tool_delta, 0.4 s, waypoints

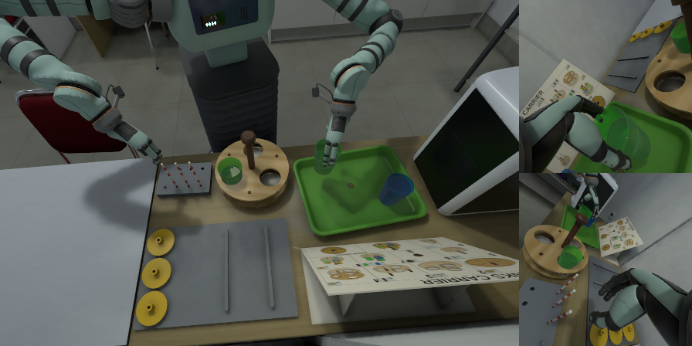R -309 524 386, 0 100 0, 86 0 -51, 28, tips 13 20 104, 20 60 105, 6 60 105. L 173 589 435, 0 100 0, 21 0 98, 70, tips 13 2 105, 18 -83 106, 3 -76 105. Base. Camera 756, -4 85 53, 100 4 0

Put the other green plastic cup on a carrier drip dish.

R499499500500500500501t500500500i500500500m500500500 L652446487500501528485t501480501i500511502m500508499 B500500500
